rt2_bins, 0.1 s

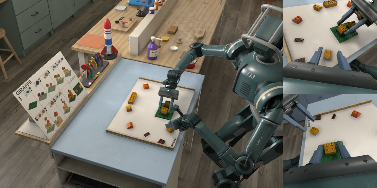R 499 -85 54, 33 70 -63, 90 -43 0, 48. L 481 49 66, 31 -65 -70, -90 -43 0, 48. Base. Camera 785 1240 1221, -9 -78 -62, -99 10 2

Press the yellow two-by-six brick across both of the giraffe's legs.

0 128 126 136 128 128 128 144 128 128 128 128 128 128 144 128 128 128
